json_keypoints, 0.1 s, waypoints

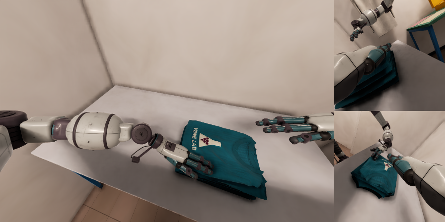R 514 -407 197, 3 19 -98, 15 97 19, 35, tips 74 128 91, 38 177 120, 6 189 125. L 434 -38 27, -8 -42 -90, 13 89 -43, 24, tips 73 -128 92, 37 -172 126, 7 -173 141. Base. Head 9 43. Camera 229 13 558, 72 11 -68, 15 -99 0
{"right": {"points": [510.2, -429.5, 315.2, 509.8, -433.9, 192.2, 518.2, -380.5, 202.6], "thumb": [73.7, 127.8, 91.5], "index": [37.6, 177.1, 119.6], "middle": [6.1, 189.5, 125.5]}, "left": {"points": [443.3, 12.5, 135.3, 437.0, -18.1, 17.3, 431.1, -57.9, 36.3], "thumb": [73.2, -127.7, 92.0], "index": [37.5, -172.0, 125.9], "middle": [6.6, -173.2, 141.5]}, "base": [0.0, 0.0, 0.000], "head": [0.149, 0.751]}

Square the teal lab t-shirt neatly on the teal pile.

{"right": {"points": [510.5, -429.6, 313.4, 510.2, -433.1, 190.5, 518.3, -381.1, 200.7], "thumb": [72.9, 128.2, 91.4], "index": [37.6, 176.9, 119.8], "middle": [6.1, 188.9, 126.4]}, "left": {"points": [440.7, -8.9, 140.7, 435.0, -41.6, 23.0, 428.3, -83.2, 44.4], "thumb": [72.2, -128.6, 92.1], "index": [37.4, -176.7, 120.4], "middle": [6.6, -175.2, 140.5]}, "base": [-0.1, -0.1, -0.001], "head": [0.133, 0.760]}
